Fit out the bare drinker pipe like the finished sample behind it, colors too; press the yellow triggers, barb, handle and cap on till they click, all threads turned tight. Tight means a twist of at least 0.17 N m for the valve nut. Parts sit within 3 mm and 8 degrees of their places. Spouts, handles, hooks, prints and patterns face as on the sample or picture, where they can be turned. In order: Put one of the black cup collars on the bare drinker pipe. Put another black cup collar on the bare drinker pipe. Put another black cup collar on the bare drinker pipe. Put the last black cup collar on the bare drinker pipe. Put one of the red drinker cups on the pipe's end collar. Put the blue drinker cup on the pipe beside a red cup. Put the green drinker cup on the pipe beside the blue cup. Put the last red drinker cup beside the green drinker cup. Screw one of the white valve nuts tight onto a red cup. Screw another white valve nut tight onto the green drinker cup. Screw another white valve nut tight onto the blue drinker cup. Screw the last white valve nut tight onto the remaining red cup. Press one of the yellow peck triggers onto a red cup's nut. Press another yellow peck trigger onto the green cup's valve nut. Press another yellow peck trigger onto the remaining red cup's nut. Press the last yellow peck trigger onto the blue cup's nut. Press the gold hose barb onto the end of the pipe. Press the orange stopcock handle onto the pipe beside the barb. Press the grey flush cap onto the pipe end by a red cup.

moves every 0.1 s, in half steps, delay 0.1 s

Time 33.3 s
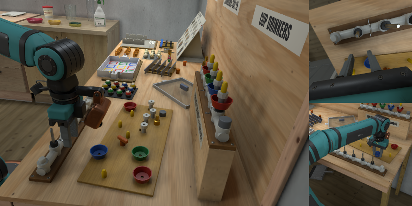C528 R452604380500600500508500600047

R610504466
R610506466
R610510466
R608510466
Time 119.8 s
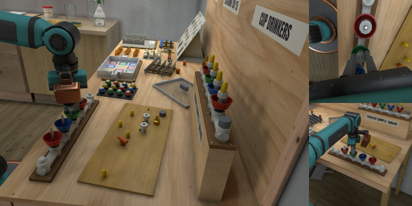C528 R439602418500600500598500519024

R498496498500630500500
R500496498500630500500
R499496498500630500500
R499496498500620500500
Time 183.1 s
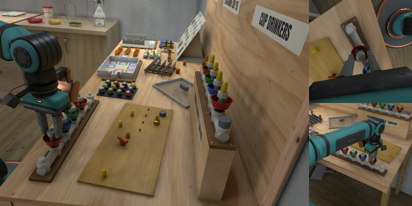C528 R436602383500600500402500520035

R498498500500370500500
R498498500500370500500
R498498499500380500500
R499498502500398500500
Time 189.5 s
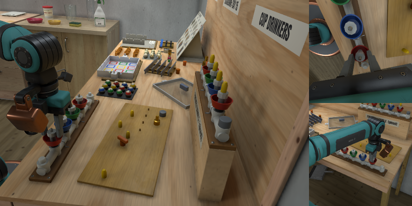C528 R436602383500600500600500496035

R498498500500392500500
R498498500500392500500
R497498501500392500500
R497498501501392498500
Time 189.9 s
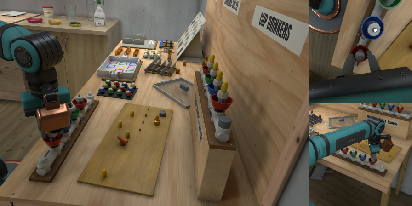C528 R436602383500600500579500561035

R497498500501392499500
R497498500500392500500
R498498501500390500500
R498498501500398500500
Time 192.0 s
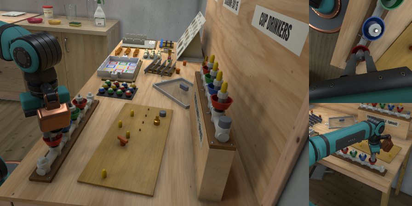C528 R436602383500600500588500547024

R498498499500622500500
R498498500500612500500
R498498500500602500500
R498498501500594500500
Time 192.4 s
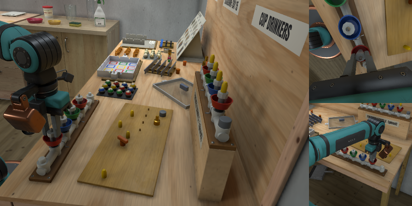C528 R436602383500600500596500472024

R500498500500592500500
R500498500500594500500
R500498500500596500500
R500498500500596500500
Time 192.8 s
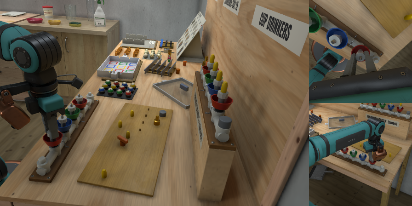C528 R436602383500600500565500424023

R498498499500596500500
R498498499500596500500
R498498499500592500500
R498498500500564500492
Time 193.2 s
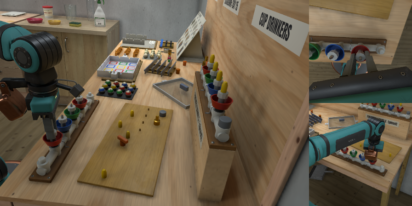C528 R436602383500600500513500401025

R498498500500532500504
R498498500500510500504
hold
hold
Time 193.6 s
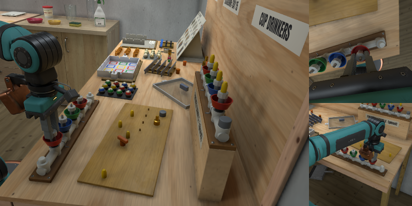C528 R436602383500600500485500401023

hold
hold
R498498500500502500513
hold
hold
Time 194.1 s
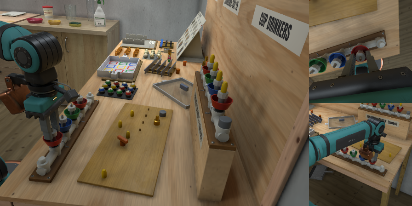C528 R436602383500600500484500401036

R498498500500500500500
R502490500
R508476499500498500500
R527468494500478500500
R553472488500444500500
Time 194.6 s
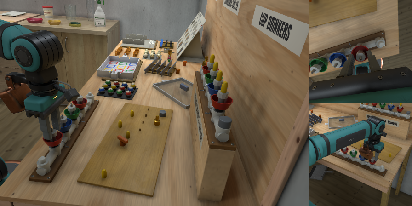C528 R437600383500600500484500401036

R568486481500412500500
R566498479500390500500
R554504477500382498492
R545508477501378498500
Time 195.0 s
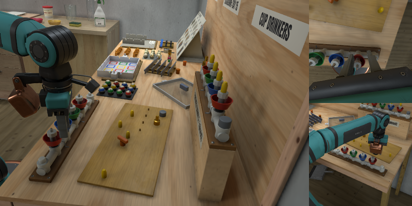C528 R448597380499600500531500405036

R542512478500378500500
R541516477498376499500
R540516476499376498500
R537518477499376498500
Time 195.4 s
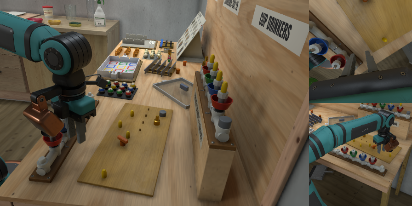C528 R456599376499600500589501455028

R537518477500378500500
R539520477500378500500
R537518476500378498500
R537518477501376498500
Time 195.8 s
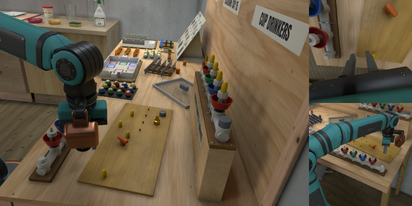C528 R464603371500600500595501531028

R536516477501378498500
R537516476500382500500
R533514480500398500500
R526508485499420498500
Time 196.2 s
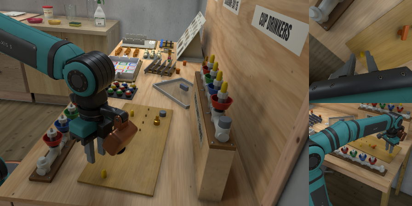C528 R471607367500600500545500589028

R516504491499448498500
hold
R500498500500492500500
hold
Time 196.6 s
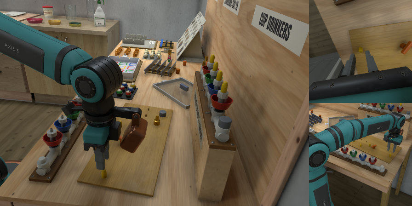C528 R475608364500600500508500600028

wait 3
R498500502
hold
hold
R498498502
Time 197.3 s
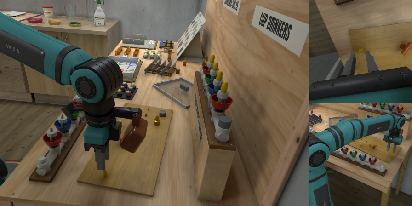C528 R475609365500600500507500600028

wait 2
R500510502
R500524502
R500540502
R498546502
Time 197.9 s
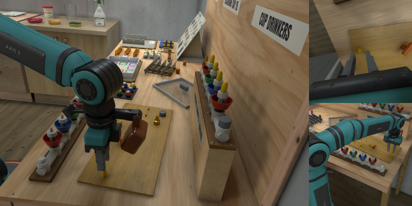C528 R475611365500600500507500600028

R498542502
R498532502
R498514500
R498504500
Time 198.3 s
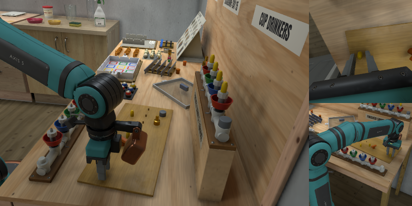C528 R475619365500600500507500600028

hold
R498498502500500500472
hold
hold
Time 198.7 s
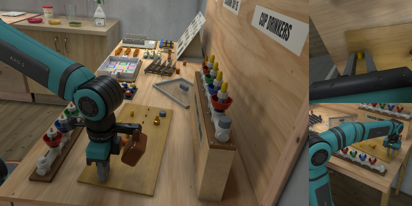C528 R475620365500600500507500600013

hold
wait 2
R498478500
R494456502
R477428512
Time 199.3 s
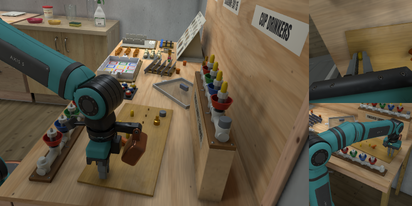C528 R475618365500600500507500600012

R455412521
R430410533
R411420543
R399434549
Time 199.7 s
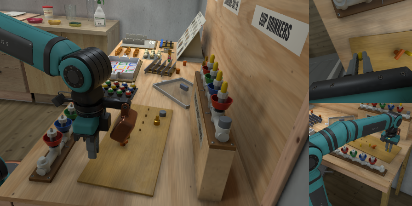C528 R466603369500600500507500600012

R393446552
R391458552
R395470550
R413482541
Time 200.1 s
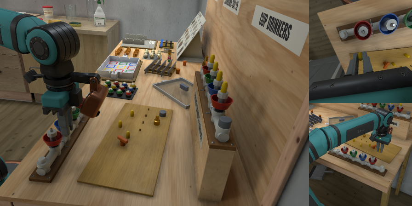C528 R447594378500600500507500600012

R436492529
R465498517
R484500507
hold
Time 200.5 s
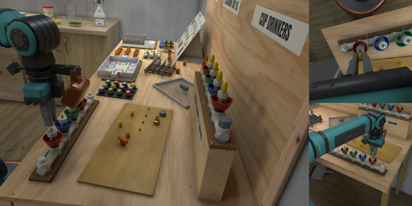C528 R436592383500600500507500600012

hold
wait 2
R498506498
R496516498
R496522498
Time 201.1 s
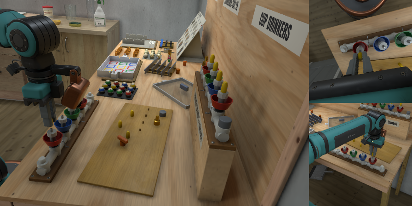C528 R436593383500600500507500600012

R498522500
R498522500
R498522500
R498520500
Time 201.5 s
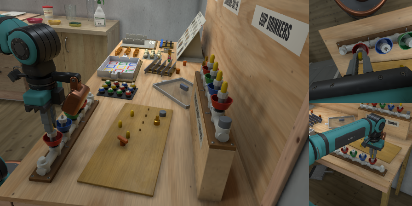C528 R436597383500600500507500600012

R498526500
R498534500
R498540500
R498540500
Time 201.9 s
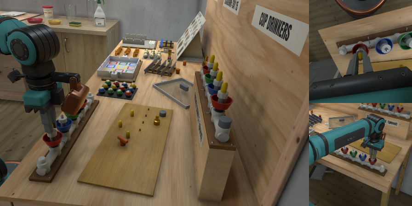C528 R436598383501600500507500600012

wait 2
R498528500
R498518500
R498506500
R498498500
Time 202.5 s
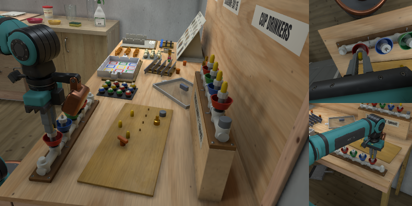C528 R436598383501600500507500600012

R498494500
hold
hold
R498494500500500500512
hold
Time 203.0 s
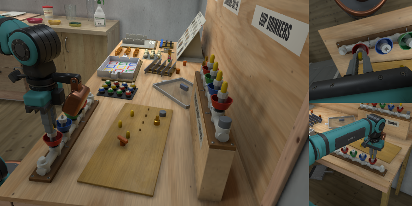C528 R436598383500600500507500600012

hold
hold
R498496500
R504484500
R516472501
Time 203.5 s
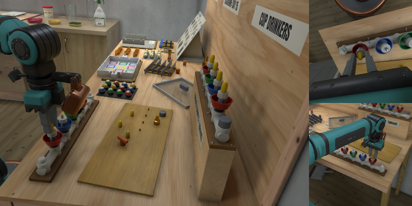C528 R436597383500600500507500600024

R550466502500496498500
R583470506500492500500
R607484515500484500500
R614500530500478500503
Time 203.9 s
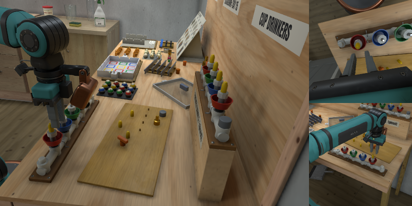C528 R444592384500600500505500600024

R609518545500474498500
R599534557500472498500
R590550567500470500500
R583558573502470500500
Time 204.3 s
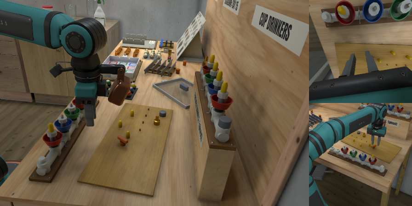C528 R465594391500600500490500599027

R578558575502472498500
R572554570502474498500
R560540556500478498500
R547524539501484498500
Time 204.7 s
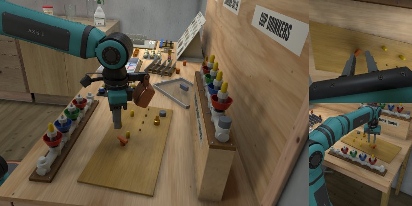C528 R480605404500600500472500596027

R525510519501490498500
R510502508
hold
hold
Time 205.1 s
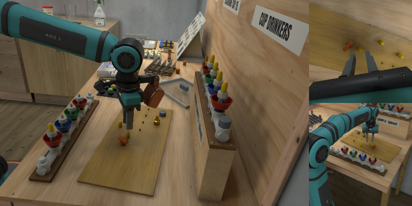C528 R486609409500600500464500593027

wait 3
R498496499
hold
hold
R498498499
hold
hold
R498512499
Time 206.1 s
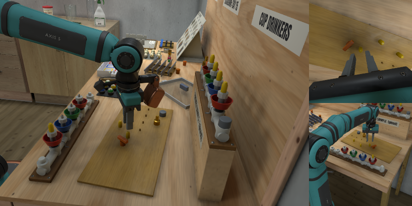C528 R486608409500600500464500593027

R498526499
R498542499
R497546501
R497542501
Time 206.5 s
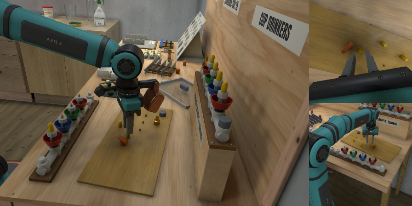C528 R486614409500600500464500593027

R497530501
R498516499
hold
R498500499
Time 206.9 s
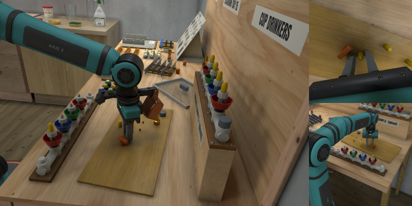C528 R486620409500600500464500593027

R497498501500500500473
hold
hold
R498498499
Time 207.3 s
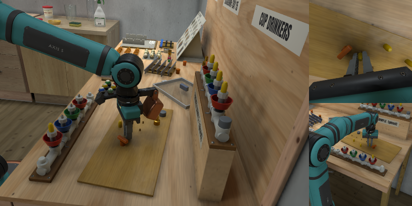C528 R486620409500600500464500593012

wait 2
R498480499
R496462500500502500500
R480436503500504500500
R459422508500508500500
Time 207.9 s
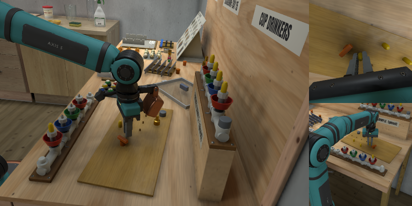C528 R486616409500600500465500594012

R433418514500514500500
R413426518500522500500
R401438520500528500500
R394446522500530500500
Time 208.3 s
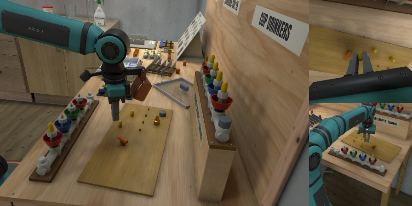C528 R474602411501600500475500597012

R390456522500530502500
R388464522500530502500
R390474522500530500500
R396480519500528500500
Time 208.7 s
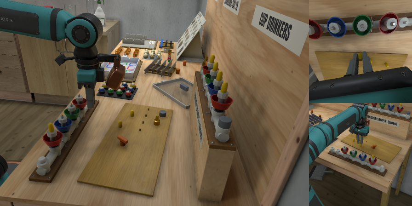C528 R454594415500600500494500600012

R415490517502522500500
R438496513502514502500
R468500507500508502500
R486498503
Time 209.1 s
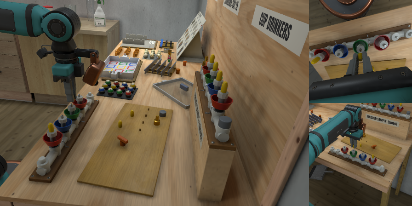C528 R439593418500600500507500600012

hold
hold
R498508500
R498516500
R498522500
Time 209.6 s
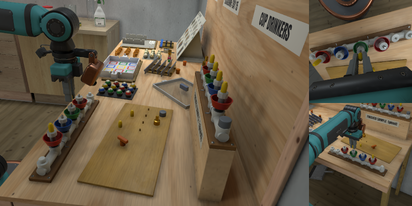C528 R439593418500600500508500600012

R498520500
R498520500
R498520500
R498520500
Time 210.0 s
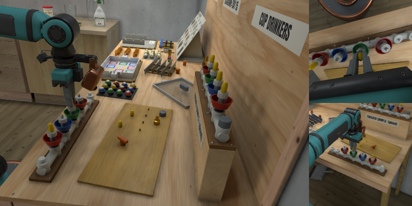C528 R439597418500600500508500600012

R498526500
R498534500
R498540500
hold
